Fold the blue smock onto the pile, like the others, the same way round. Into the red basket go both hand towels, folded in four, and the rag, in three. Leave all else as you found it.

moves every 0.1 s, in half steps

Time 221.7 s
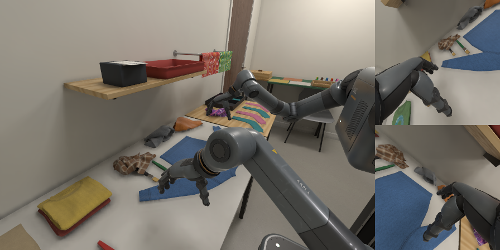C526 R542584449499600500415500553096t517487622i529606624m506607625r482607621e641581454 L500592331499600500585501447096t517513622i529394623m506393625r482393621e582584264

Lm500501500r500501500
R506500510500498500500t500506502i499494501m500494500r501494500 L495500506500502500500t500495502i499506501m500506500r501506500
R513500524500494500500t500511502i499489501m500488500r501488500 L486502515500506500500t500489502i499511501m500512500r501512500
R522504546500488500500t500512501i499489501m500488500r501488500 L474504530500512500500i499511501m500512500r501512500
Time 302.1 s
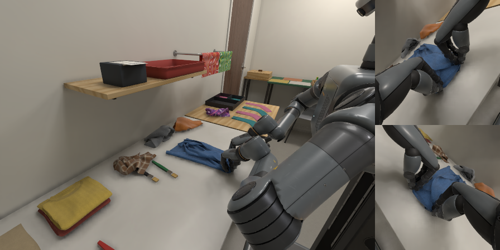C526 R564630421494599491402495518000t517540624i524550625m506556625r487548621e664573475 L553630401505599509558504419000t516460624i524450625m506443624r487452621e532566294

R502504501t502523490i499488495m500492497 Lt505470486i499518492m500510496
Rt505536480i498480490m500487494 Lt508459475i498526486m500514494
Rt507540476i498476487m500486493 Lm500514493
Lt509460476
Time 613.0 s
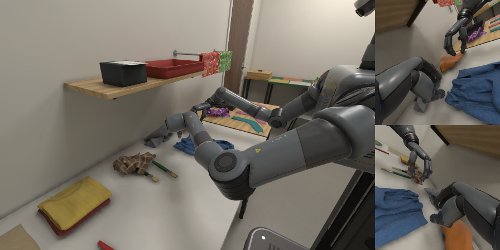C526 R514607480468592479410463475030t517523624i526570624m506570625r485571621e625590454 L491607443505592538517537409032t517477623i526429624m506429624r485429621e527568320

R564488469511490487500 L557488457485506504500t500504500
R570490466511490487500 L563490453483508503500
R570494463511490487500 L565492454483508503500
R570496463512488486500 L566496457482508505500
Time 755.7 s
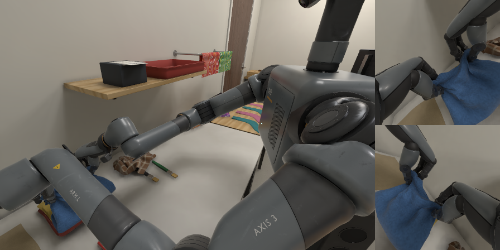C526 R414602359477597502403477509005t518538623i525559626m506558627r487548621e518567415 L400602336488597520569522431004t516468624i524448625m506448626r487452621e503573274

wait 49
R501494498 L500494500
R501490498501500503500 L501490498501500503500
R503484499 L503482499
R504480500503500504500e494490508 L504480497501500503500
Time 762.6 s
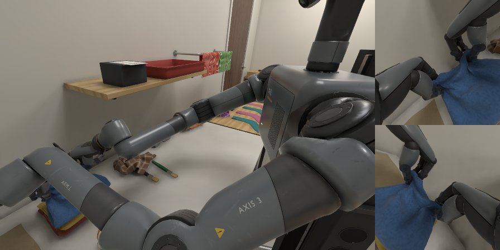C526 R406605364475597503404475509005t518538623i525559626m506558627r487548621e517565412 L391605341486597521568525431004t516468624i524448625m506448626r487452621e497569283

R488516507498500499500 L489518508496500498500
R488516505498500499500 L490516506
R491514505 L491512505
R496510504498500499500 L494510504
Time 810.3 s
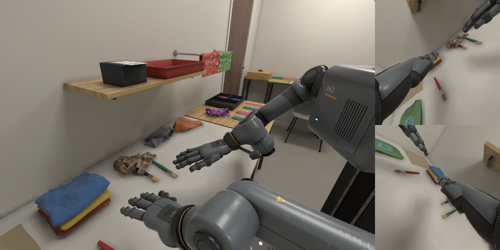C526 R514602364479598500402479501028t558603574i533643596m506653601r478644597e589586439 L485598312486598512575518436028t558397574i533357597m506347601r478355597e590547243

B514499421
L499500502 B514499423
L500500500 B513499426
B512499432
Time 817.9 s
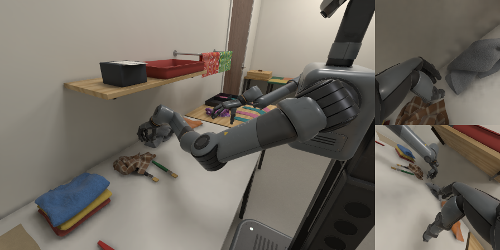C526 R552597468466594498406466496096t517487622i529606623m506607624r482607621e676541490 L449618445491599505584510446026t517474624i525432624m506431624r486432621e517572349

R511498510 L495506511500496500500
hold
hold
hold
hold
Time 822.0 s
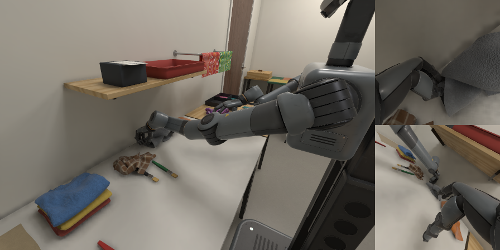C526 R553597469466594498406466495096t517487622i529606623m506607624r482607621e677538489 L441629456491599505584510447013t517468623i525438624m506439625r486441621e524565373

L500504500t500496500i500504500m500505500r500505500
Lt500496500i500504500m500505500r500506500
Lt500496500i500504500m500505500
L500506500t500496500i500504500m500505500r500505500
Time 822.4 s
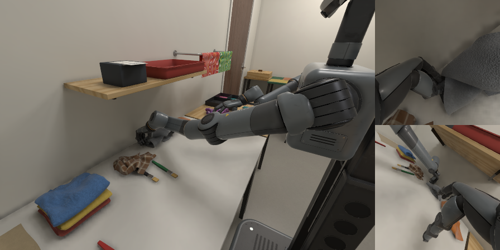C526 R553597469466594498406466495096t517487622i529606623m506607624r482607621e677538489 L441629456491599505584511447004t517464624i525442625m506445625r487448621e524565373

Lt500495500i500505500m500505500r500505500
Lt500495500i500505500m500505500
Lt501495500i499506500m500505500
Lt501494500i499506500
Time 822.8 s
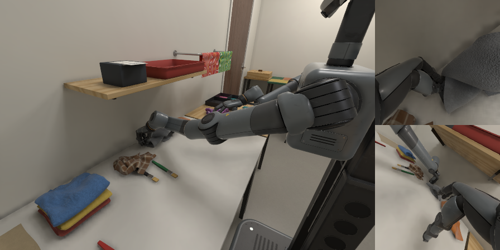C526 R553597469466594498406466495096t517487622i529606623m506607624r482607621e677538489 L441629456491599505584511447000t516460624i524446625m506450625r487452621e524565374

Lt501493499i499507498
Lt502482494i499511496m500506497
Lt505467484i499518492m500511494
Lt508456474i498524487m500514491
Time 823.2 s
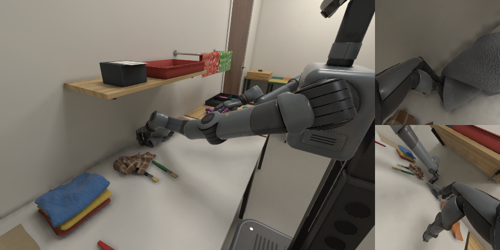C526 R553597469466594498406466495096t517487622i529606623m506607624r482607621e677538489 L441630456491599505584511447000t515458624i524451624m506452625r487453621e524565374

hold
hold
Lt509460476
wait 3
L500506500
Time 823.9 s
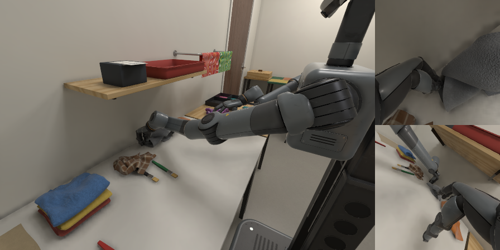C526 R553597469466594498406466495096t517487622i529606623m506607624r482607621e677538489 L441630456491599505584511447000t514455623i524452624m506451625r487453621e524565374

hold
hold
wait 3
L501500498
L501494498
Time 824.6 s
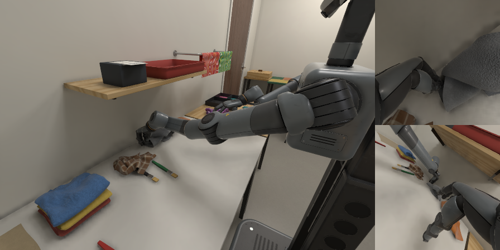C526 R553597469466594498406466495096t517487622i529606623m506607624r482607621e677538489 L441629456491599505584511447000t514455623i524451624m506450626r487453621e524565373

L504486497
L505476498
L506472496
L509472495m500515491
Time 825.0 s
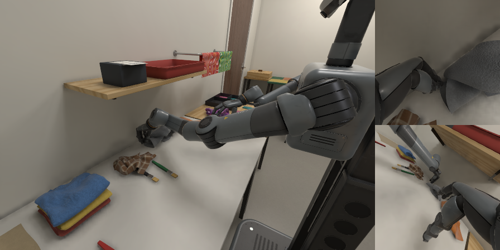C526 R553597469466594498406466495096t517487622i529606623m506607624r482607621e677538489 L442625455491599505584511447000t514455623i524451624m506450626r487453621e521567368

L509476495
L509476495t503503500i500498500m500499499r500496500
L513476495
L514478494i500499500
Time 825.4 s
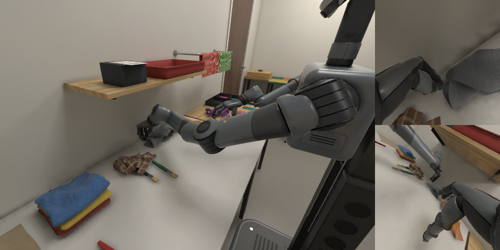C526 R553597469466594498406466495096t517487622i529606623m506607624r482607621e677538489 L444620454491599505584511447000t515458623i524449625m506449625r487450621e519568363

L512482495t502488495i499506497m500503498
L508488497t503482492i499510495m500505497
L504494500t502487495i499507497m500503498
Lt502494498i500504499m500502499
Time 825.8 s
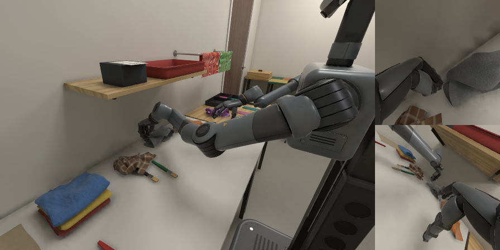C526 R553597469466594498406466495096t517487622i529606623m506607624r482607621e677538489 L446617453491599505584511447000t515456622i524449624m506449625r487449621e519569360

Lt501499500i500501500m500501500
Li500501500m500501500
Lt501499499m500500499
Lm500500499
hold
L498502499499502497500t500501500i500499500m500498501r500497500
L496502500498506495500t500512501i501488502m500488502r499488501
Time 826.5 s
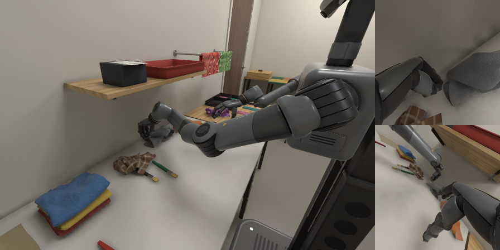C526 R553597469466594498406466495096t517487622i529606623m506607624r482607621e677538489 L446617453492600505584510447000t515458622i524448625m506448624r487448621e519568361

L493506501496510494500t500524501i502477501m500480501r498483500
L492512503495512493500t500525500i502476500m500478500r498481500
L492514503493512492500m500485499r499488499
L492516503493510492500t501508500i501493499r499490499
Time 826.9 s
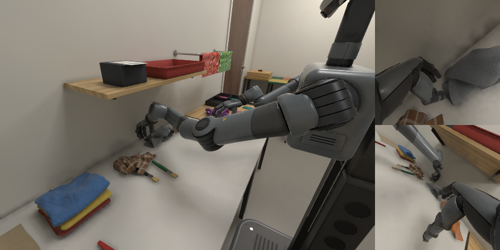C526 R553597469466594498406466495096t517487622i529606623m506607624r482607621e677538489 L445620454497600502580503440042t515482623i526423626m506425625r485428621e518565365

L494516504496508494500t501502500i500499499
L494514504498508495500
L495514502
L495514502t501499501i500501500
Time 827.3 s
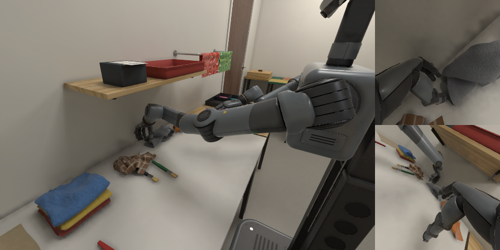C526 R553597469466594498406466495096t517487622i529606623m506607624r482607621e677538489 L443623454501600499576499436045t516484623i526422625m506423625r485423621e520561372

L497518501
L499516502t500499500
L501520503498500499500
L498520504
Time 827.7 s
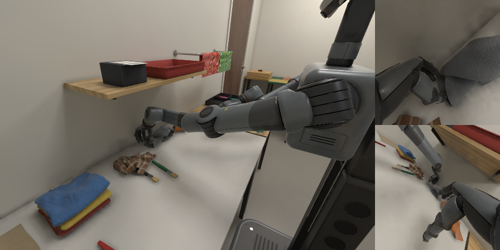C526 R553597469466594498406466495096t517487622i529606623m506607624r482607621e677538489 L443627455502600499576498436044t517483624i526423625m506423625r485423621e523559377

L498508508501502503500
L498500508e498484508
L496506498500500500500e487486494
L495508488e487492494
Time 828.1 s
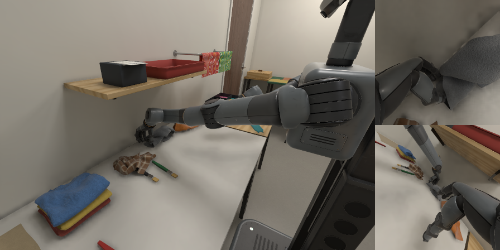C526 R553597469466594498406466495096t517487622i529606623m506607624r482607621e678538489 L443628456501600499576499435044t517483623i526423625m506423625r485423621e524555382

L497506492e494498495
hold
hold
hold
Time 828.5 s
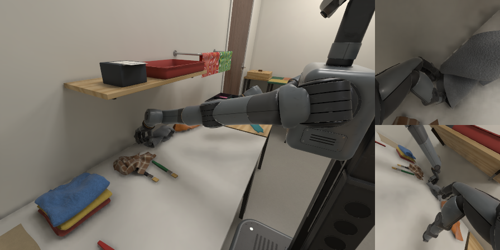C526 R553597469466594498406466495096t517487622i529606623m506607624r482607621e677538489 L443629455501600499576499435044t517483623i526423625m506423625r485423621e524555381

hold
L500504500
L503508499
hold
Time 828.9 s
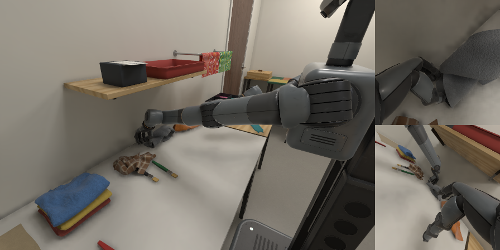C526 R553597469466594498406466495096t517487622i529606623m506607624r482607621e677538489 L443630455501600499576499435044t517483623i526423625m506423625r485423621e524555381

L501502498
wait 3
L500502500t501501501
L500504500
L500506500
